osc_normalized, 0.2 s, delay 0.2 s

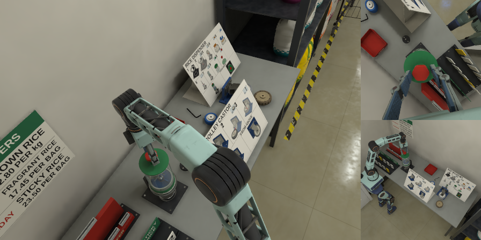R 506 -145 1225, -1 -1 -100, -89 46 0, 56. Base. Camera 55 163 2046, 41 -47 -78, -84 -52 -13

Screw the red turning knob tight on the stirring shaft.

[0.003, 0.002, 0.000, 0.000, -0.001, 0.567, 0.18, 0.000, 0.000, 0.000]
